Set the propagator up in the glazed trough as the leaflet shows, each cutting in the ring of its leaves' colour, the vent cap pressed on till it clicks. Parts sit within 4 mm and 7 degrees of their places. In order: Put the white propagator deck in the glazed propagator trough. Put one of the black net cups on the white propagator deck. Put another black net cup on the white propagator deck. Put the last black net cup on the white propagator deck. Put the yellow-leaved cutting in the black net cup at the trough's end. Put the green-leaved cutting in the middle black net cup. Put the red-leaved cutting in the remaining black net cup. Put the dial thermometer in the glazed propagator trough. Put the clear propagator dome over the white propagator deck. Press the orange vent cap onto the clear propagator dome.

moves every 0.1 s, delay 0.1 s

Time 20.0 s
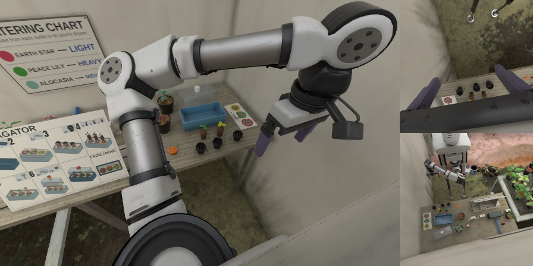C548 R546577305500600500407500463110e460543321

hold
R500497500
R500490500e500491500
R500483500e500482500
R500480500e500478500
R500484500e500482500
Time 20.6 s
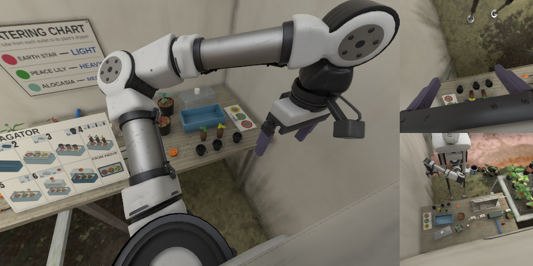C548 R546577305500600500407500463110e460544321

R500490500e500489500
R500497500
hold
hold
hold
B501500500
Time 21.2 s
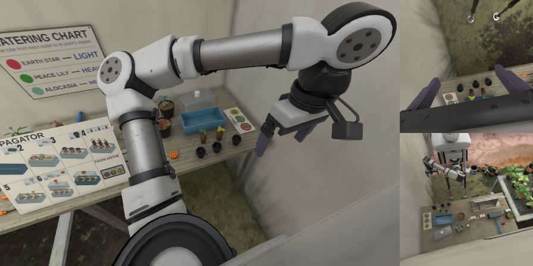C548 R546577305500600500407500463110e460543321

B506502500
B516506500
B528510500
B538513500
B546515500
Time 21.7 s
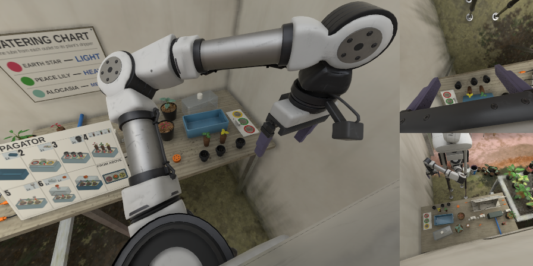C548 R546577305500600500407500463110e462543320

B553518500
B558520500
B561521500
B562521500
B561520500
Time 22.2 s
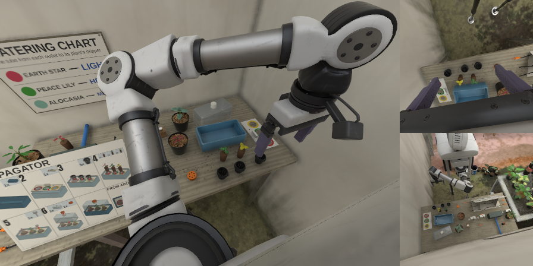C548 R546577305500600500407500463110e463543318

B558519500
B553518500
B547516500
B538513501
B529510501
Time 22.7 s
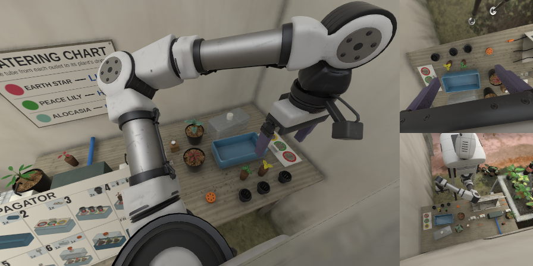C548 R546577305500600500407500463110e462543319

B519507500
hold
hold
hold
hold
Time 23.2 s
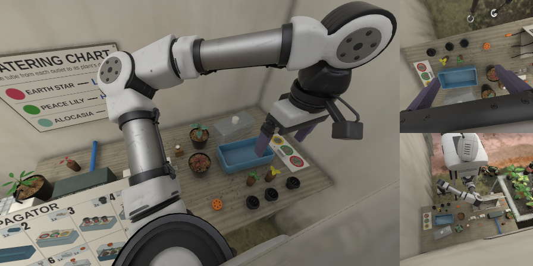C548 R546577305500600500407500463110e460543321

hold
hold
hold
R505506504500499500460
R509514510500498500460
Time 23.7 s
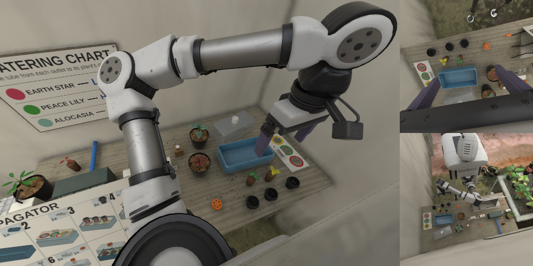C548 R546577305500600500407500463110e460543321

R515523516500493500460
R521529520500488500500
R523531522500484500466
R522531522500481499500
R522530522501480499500
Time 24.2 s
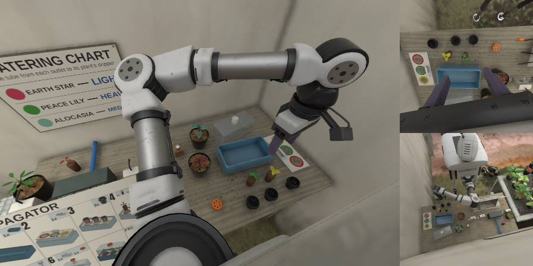C548 R556591315499600499416499445062e466545324

R522530522501481499500
R522530522501481500500
R522530521500480500500
R522530521500480499500
R522530522500481499500
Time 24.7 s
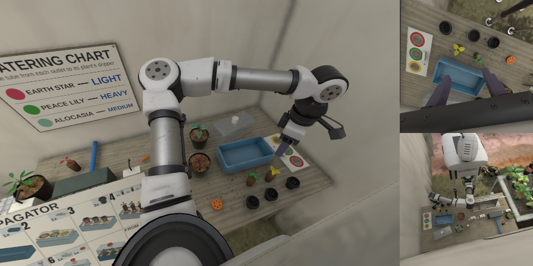C548 R567608326499600499442499419062e476549328

R522530522501481499500
R522530522501480499500
R522530522500480500500
R522530522500481500500
R522530521501481499500
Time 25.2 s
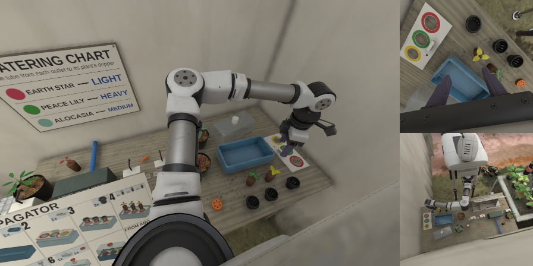C548 R579625338499600499474499403062e488556332

R522530522501480499500
R522530522500480500500
R523530522500481500500
R523530522500481499500
R523530522501481499500
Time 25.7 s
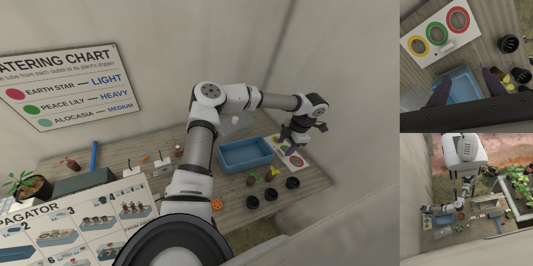C548 R591641350499600499510499401062e502565333

R523530522501483500500
R522528522500486500500
R518522517500492499500
R511514511501497499500
R505506505
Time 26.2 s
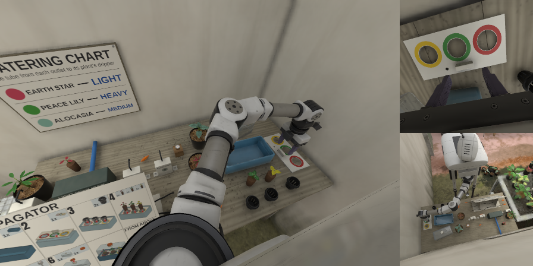C548 R601656360500600499534499406062e517577331

R502501502
R501500500500500500500
R500500500
R500501500
R499508500
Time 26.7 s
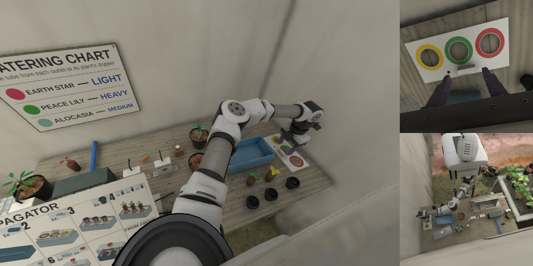C548 R602656361500600500534500406062e519578330

R498515499
R498519500
R499519500
R500516500
R500512500
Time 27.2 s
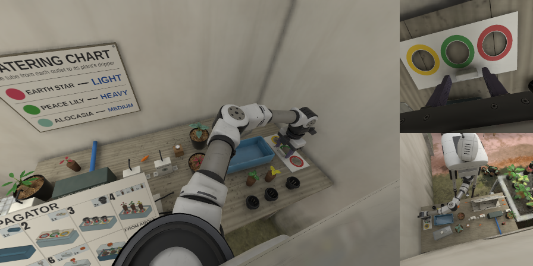C548 R601665361500600500534500406062e520582330

R500506500
hold
hold
hold
R500500501500500500460
R500500501500500500460
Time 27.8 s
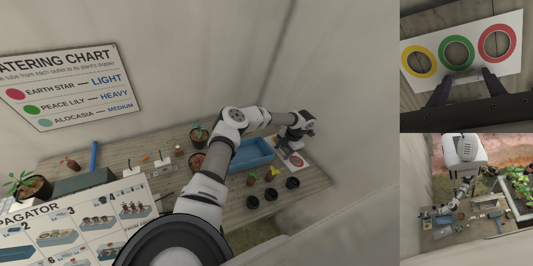C548 R601667361500600500534500406062e520584330

R500500500500500500460
hold
R500500500500500500460
R500500500500500500490
R500500500500500500490
R500500500500500500490
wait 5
R500491500
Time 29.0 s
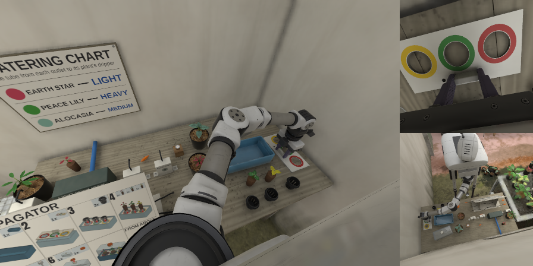C548 R601667361500600500534500406043e520584330

R500480500
R500467500
R499460499500502500500
R495462499500508500500
R491471499500515500500
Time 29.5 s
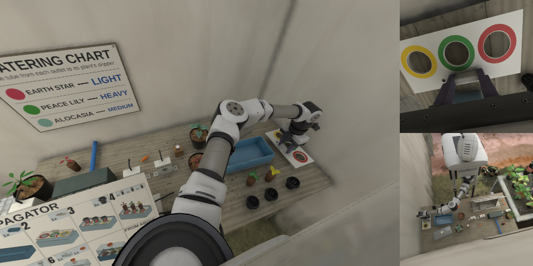C548 R601655361500600500533500406043e518577331

R488479499500518500500
R487482499500519500500
R486485499500519500500
R485486499500519500500
R483488499500519500500
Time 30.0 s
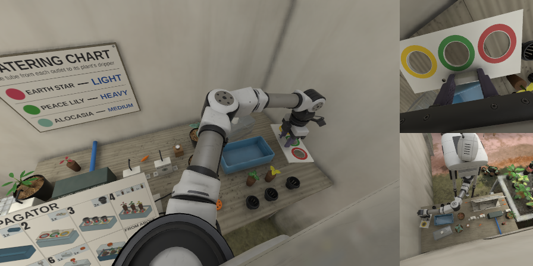C548 R595642361500600500501500400043e510570332

R482490499500519500500
R482490499500519500500
R482491499500519500500
R482492499500519500500
R481494499500519501500
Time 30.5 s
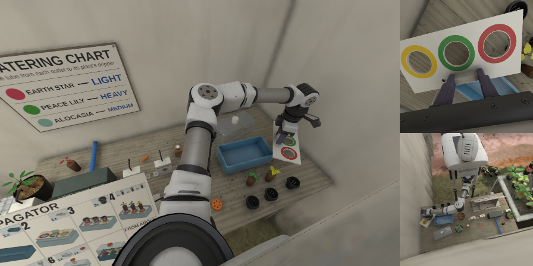C548 R586637360500600500465500406043e499566334

R480495499500519501500
R480496498499519500500
R480497498499519500500
R479499499500519500500
R479501499500519500500
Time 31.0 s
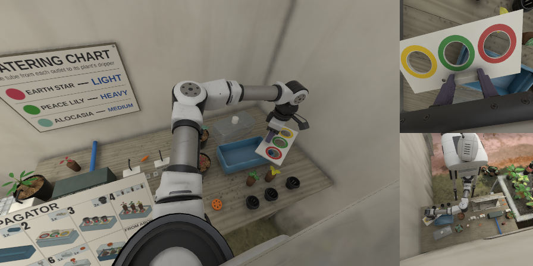C548 R575634359500600500434500425043e489565334

R480502499500519500500
R481504498500519500500
R481506498500519500500
R481510499500518500500
R482512499500517500500
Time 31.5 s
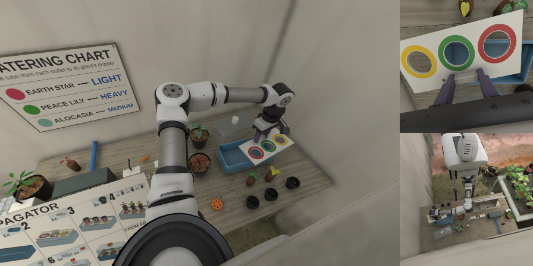C548 R564636358500600500411500454043e478566333

R485513499499512500500
R489512500500507500500
R494508500
hold
hold
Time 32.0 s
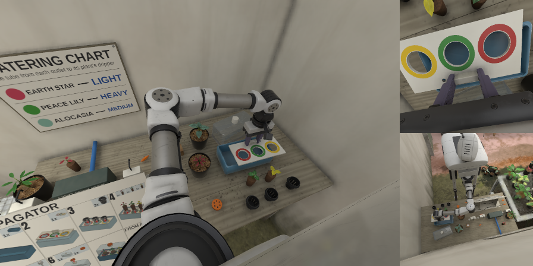C548 R557642358500600500404500472043e471569332

hold
R494500503
R486502507
R480505510499500500500
R479509511499500501500
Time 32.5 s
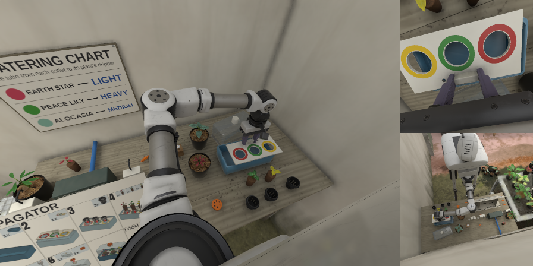C548 R553643360500600500404500472043e469569331

R485511508
R492512504
R497512501
R499511500
R500510500
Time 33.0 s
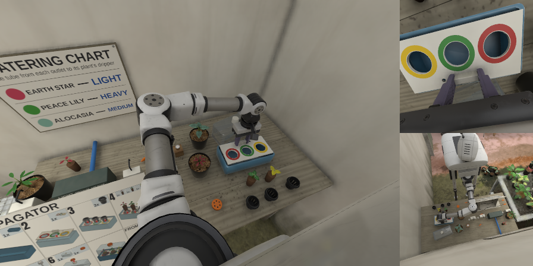C548 R547649363499600500404499472043e465572330

R500509500
R500508500
R500507500
R501504500
hold
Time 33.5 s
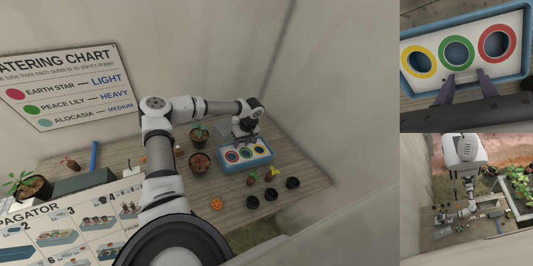C548 R547654363499600500404499472043e465575331

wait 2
R500500499
R500500498500501500510
R500500499500501500508
hold
R500500500
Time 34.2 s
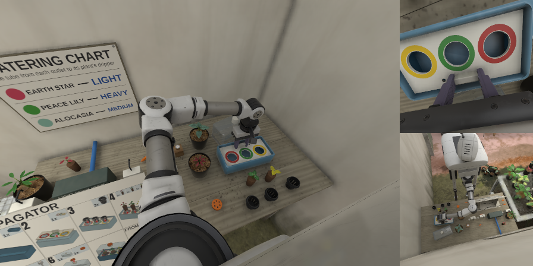C548 R547654362499600500404499473043e465575331

hold
hold
hold
hold
R500492500
R500483498
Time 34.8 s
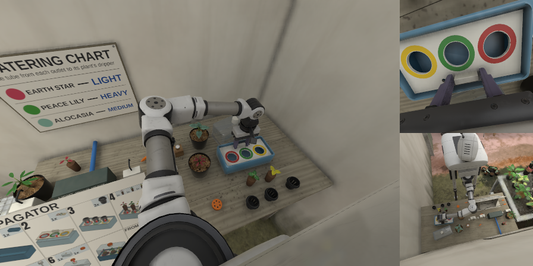C548 R547654362499600500404499473051e465575331

R500474492
R500470483500499500511
R501472469500498500500
R501477457500498500500
R501482450500498500500
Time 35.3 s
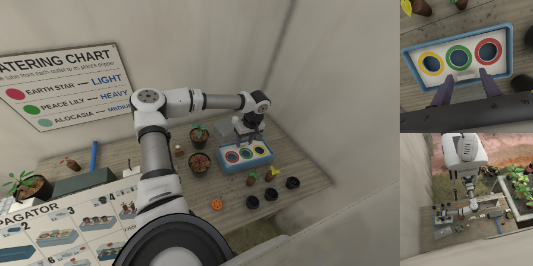C548 R548641355499600500404500471052e462567329

R501487448500498500500
R501492447499498500500
R501496446499498500500
R501501446499498500500
R502507446499498500500
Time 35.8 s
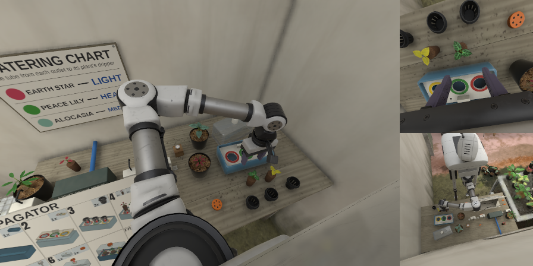C548 R549634327500600500405500468062e459560327

R502516449500498500500
R501524455500498500500
R501531466499498500500
R501534477499498500500
R501528488
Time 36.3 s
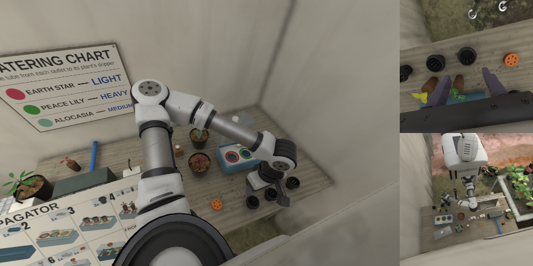C548 R549644301500600500407500464062e466563330

R500518496
R500509500
hold
R500500500
hold
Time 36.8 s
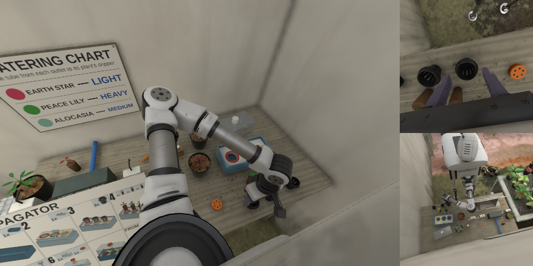C548 R550653298500600500407500463062e470568331

R500501500
R500506500
R500511499
R500512499
R500510500
R500506500
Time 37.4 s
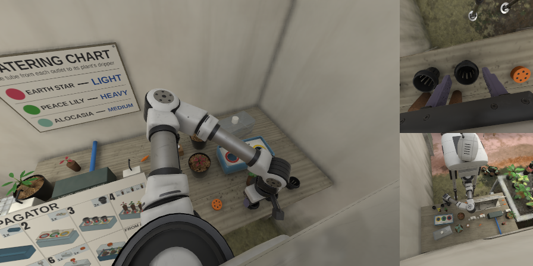C548 R550657298500600500407500463062e470570332

hold
hold
hold
R500500500500500500476
hold
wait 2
